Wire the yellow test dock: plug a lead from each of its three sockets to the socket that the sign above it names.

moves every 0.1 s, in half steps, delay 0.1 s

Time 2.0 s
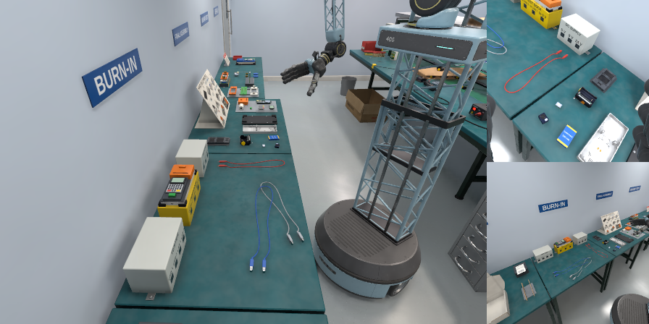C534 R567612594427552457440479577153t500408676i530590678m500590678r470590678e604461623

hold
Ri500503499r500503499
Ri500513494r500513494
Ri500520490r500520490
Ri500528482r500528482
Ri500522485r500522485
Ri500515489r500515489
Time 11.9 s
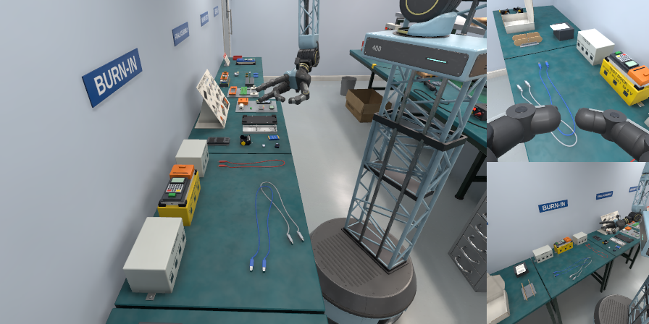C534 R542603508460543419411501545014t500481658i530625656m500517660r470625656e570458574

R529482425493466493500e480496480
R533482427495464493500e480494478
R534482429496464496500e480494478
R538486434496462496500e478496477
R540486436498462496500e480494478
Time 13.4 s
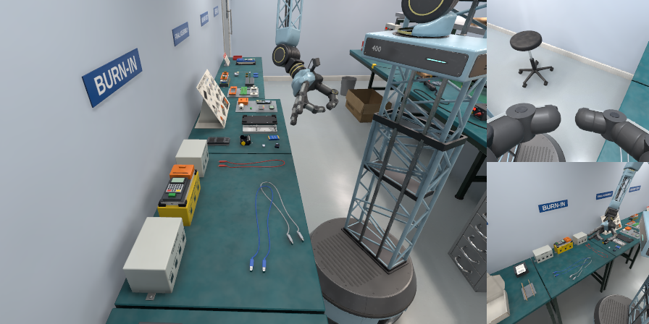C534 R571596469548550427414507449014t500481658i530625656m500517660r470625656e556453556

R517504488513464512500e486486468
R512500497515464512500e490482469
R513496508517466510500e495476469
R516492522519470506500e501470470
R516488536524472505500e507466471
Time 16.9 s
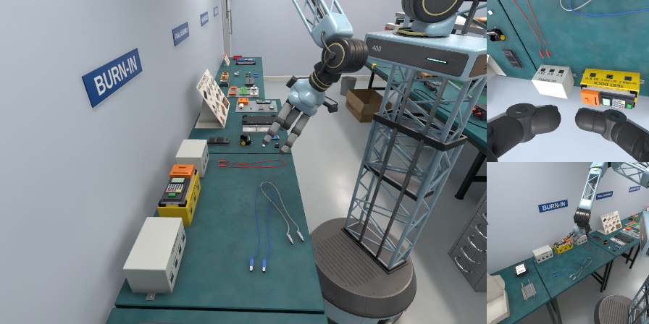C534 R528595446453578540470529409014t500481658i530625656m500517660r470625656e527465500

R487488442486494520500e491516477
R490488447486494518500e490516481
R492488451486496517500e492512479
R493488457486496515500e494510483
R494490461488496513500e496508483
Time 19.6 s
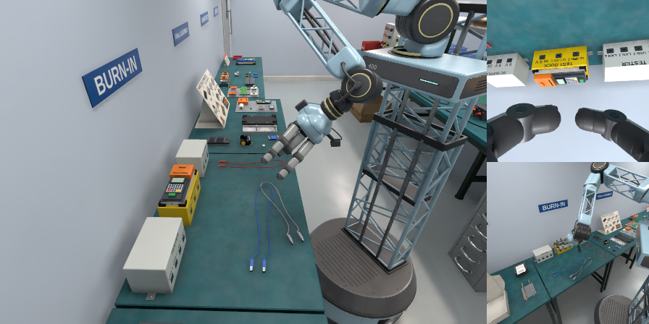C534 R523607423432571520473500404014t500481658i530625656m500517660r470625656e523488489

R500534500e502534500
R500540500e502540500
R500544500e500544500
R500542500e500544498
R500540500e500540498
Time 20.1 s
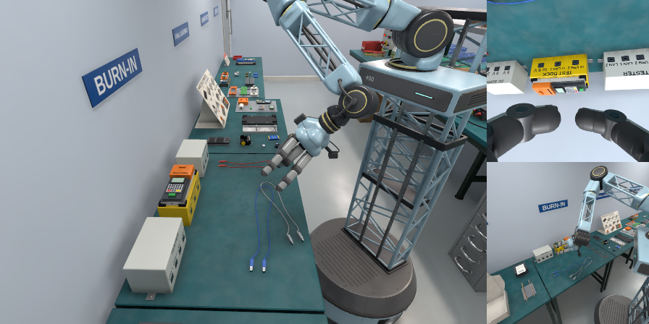C534 R523617423432571520473500404014t500481658i530625656m500517660r470625656e523498490

R500538500e500540500
R500534500e502536500
R500538500e500538500
R500538500e500540500
R500538500e500538500
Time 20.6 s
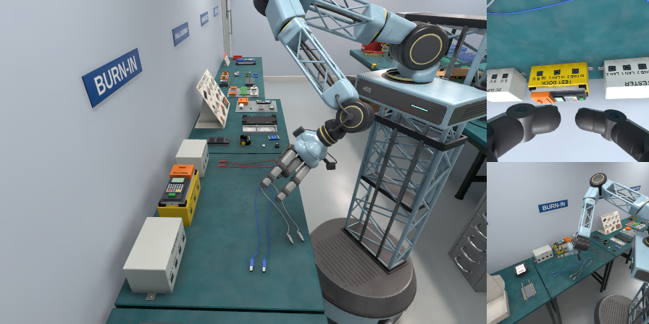C534 R523627423432571519473500404014t500481658i530625656m500517660r470625656e523508490

R500536500e502538500
R502540500e500542500
R500540500e500542500
R500540500e500538500
R500540500e500540498
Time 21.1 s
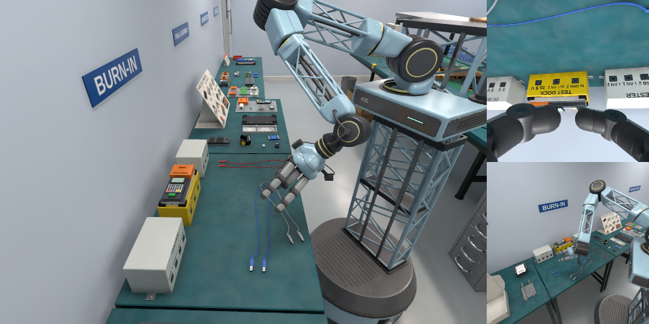C534 R523637423432571520473500404014t500481658i530625656m500517660r470625656e523518490

R500536500e500538500
R500530500e502532502
R500518500e504522504
R500508500e504512504
hold
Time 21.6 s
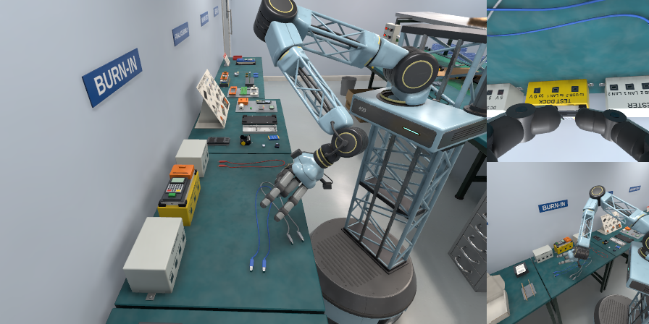C534 R523644422432571519473500404014t500481658i530625656m500517660r470625656e523527490

hold
hold
hold
R508518499498496500500
R515534496498488498500
R515536496497478494500
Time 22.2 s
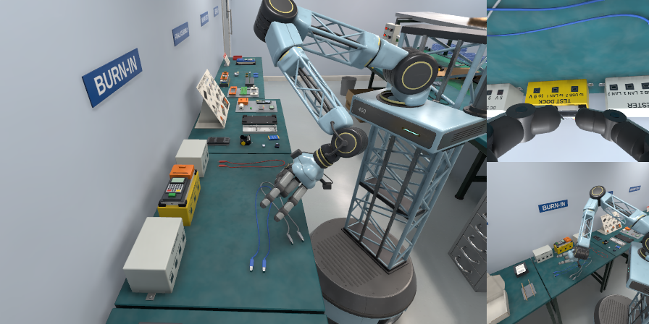C534 R524645422432571519473500404014t500481658i530625656m500517660r470625656e523527490

R510526499497468492500e501500542
R508518503495464489500e507490561
R508514503495462489500e510484568
R506514501495462489500e514480568
R506514501497462490500e514480570
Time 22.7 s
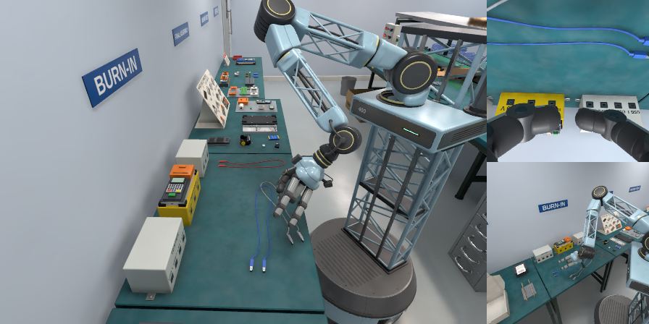C534 R526652421435576499499498400014t500481658i530625656m500517660r470625656e524527499

R504514502497462488500
R504514500499462488500
R504514500499462488500
R504514500499462488500
R504514500499462488500
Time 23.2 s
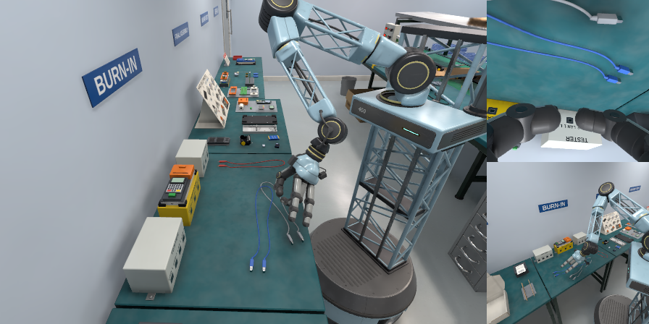C534 R528656421446581479531496405014t500481658i530625656m500517660r470625656e528522513

R504512500501462488500
R504514500501464488500
R502514498503464488500
R502516500503462488500
R502514496503462488500
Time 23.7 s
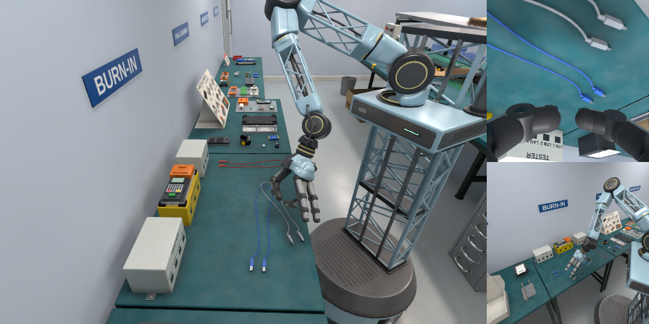C534 R530659421463586465560493420014t500481658i530625656m500517660r470625656e533515520

R502514498505464491500
R504514498505464491500
R504514496505464491500
R502514496507464491500
R502514496509462491500
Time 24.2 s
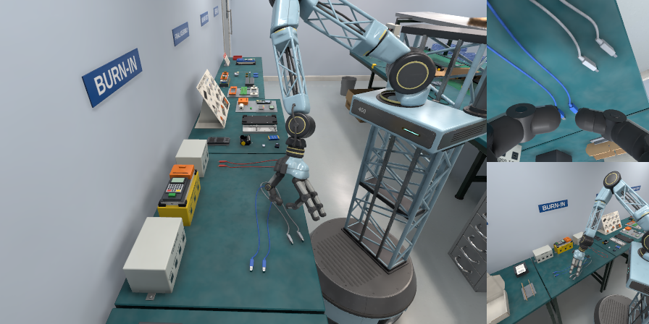C534 R531663420483590460582490443014t500481658i530625656m500517660r470625656e536506513

R503512494509462491500
R505512494509464491500
R504514496509464493500
R502516496511464495500
R502514496511464495500
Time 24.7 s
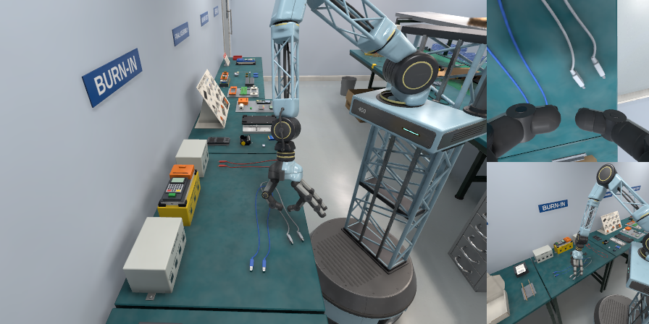C534 R533667419502593464595487472014t500481658i530625656m500517660r470625656e540496488

R507516495511464495500e524490378
R507518495511466495500e524498382
R509526491510472497500e513512403
R511530493508482499500e504518430
R510524497504492500500e501514458
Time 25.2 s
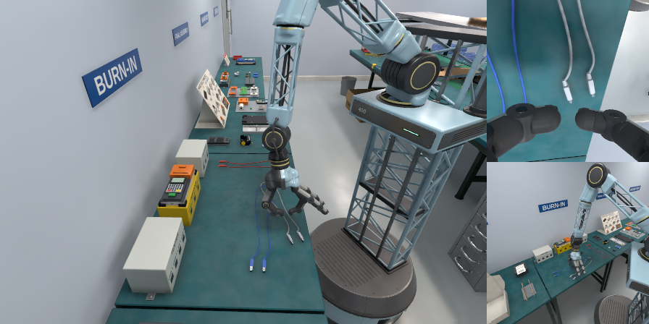C534 R534672418515595474599484501014t500481658i530625656m500517660r470625656e544494462

Re502506482
hold
hold
R500460500
R500422500e555434492
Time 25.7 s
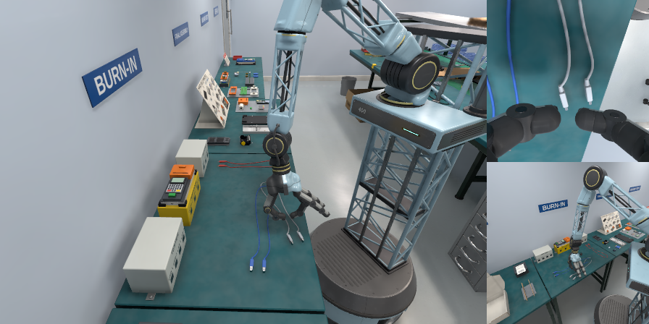C534 R535675418516596476599484504014t500481658i530625656m500517660r470625656e544496457

R502398500e573416494
R502408500e571428496
R498442500e547456495
R500476500e519484496
Re502500498
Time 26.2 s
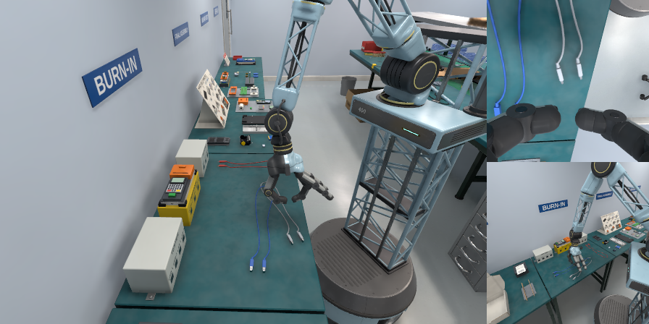C534 R535655418516596476599485504014t500481658i530625656m500517660r470625656e559480456

hold
hold
R500500498
R498504496500498502500
R495510493498498502500
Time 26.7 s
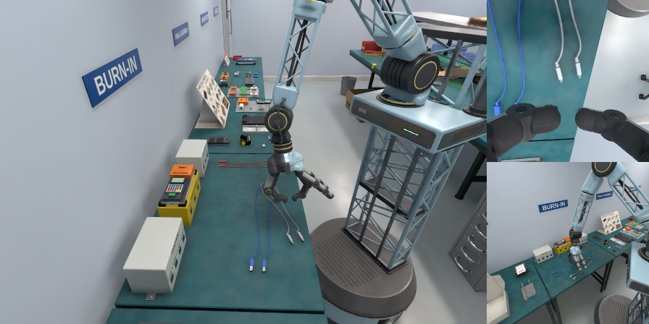C534 R535655418516596476599485504014t500481658i530625656m500517660r470625656e559480456

R493514489496498504500
R489518487493498505500
R488522483493498507500e474520515
R484526482493498509500e470522517
R482528480493498511500e467528520
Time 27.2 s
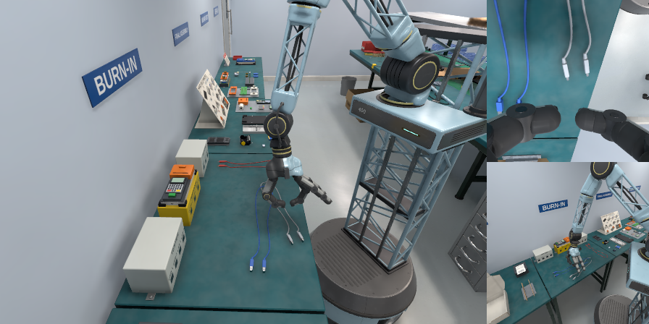C534 R533658415513595473599488506014t500481658i530625656m500517660r470625656e555483458

R480530482493498511500e462532532
R478532481492498513500e460536536
R478532481494500513500e457540541
R480534486496500514500e454542547
R479532488497500512500e453546555
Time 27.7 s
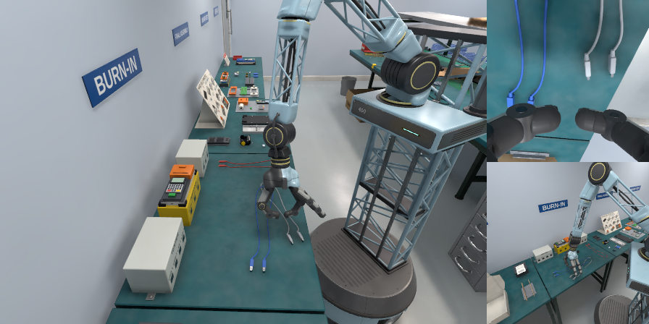C534 R528667409504595468600499508014t500481658i530625656m500517660r470625656e546492464

R483532494499500512500e455550559
R484530496501500510500e456552565
R488526501503500508500e458554568
R491526505507500505500e457558574
R495526509508498503500e461562576
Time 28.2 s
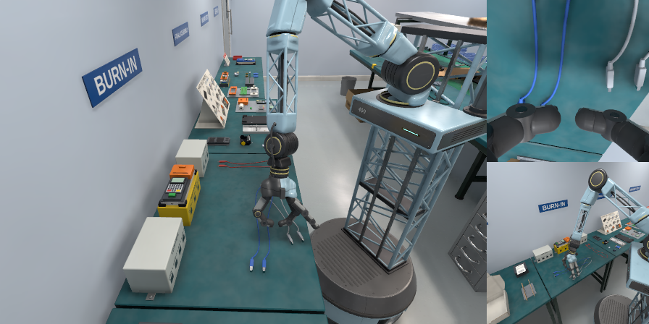C534 R523674407495595468599508509014t500481658i530625656m500517660r470625656e536503476

R499518510508498501500e467556575
R505512511508496497500e471556573
R511508513509496493500e476556572
R515506514507494491500e482552568
R519500512507494491500e486550565
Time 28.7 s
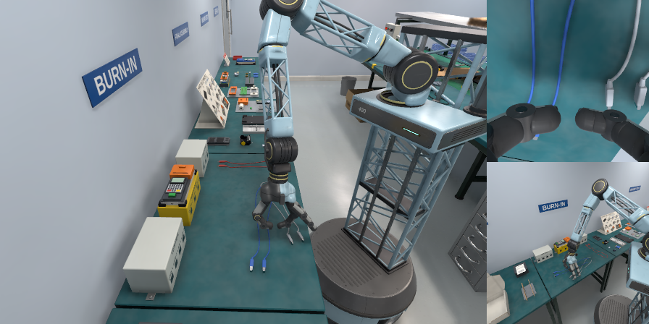C534 R524679410497597476599506512014t500481658i530625656m500517660r470625656e527517495

R521494510505494489500e489548563
R521492510504492486500e491546557
R521490510502492486500e496542556
R521486508502492486500e498540552
R521482506501492488500e498536548
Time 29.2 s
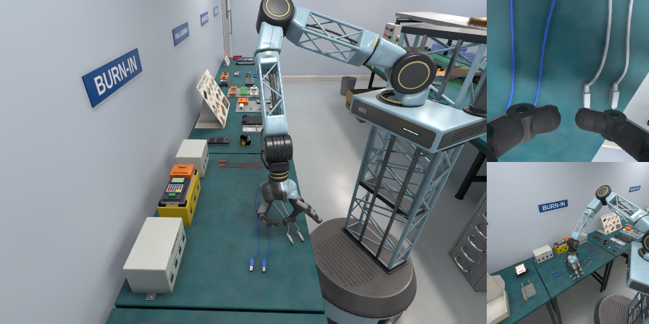C534 R529677413508598480598496518014t500481658i530625656m500517660r470625656e525529510

R517482506499492488500e499530540
R515486506499494490500e500528532
R512488503499494490500
R510490501499496492500
R506492501498496496500
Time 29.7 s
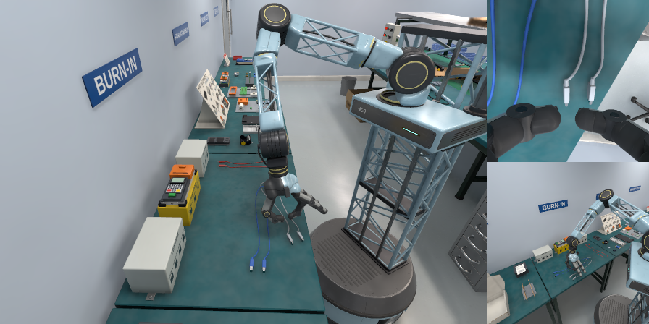C534 R534673415519596481596486524014t500481658i530625656m500517660r470625656e525536520

hold
hold
hold
R500528502494500497500
R500554502488500497500e495560530
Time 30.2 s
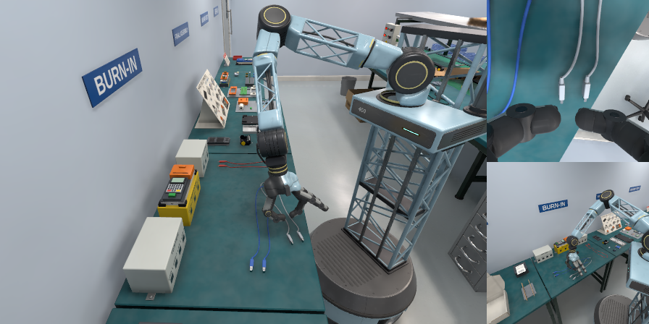C534 R534672415521596481595485526014t500481658i530625656m500517660r470625656e525537521

R500568504486500496500e494578534
R500560502486500496500
R500550500
R500538502
R500520500
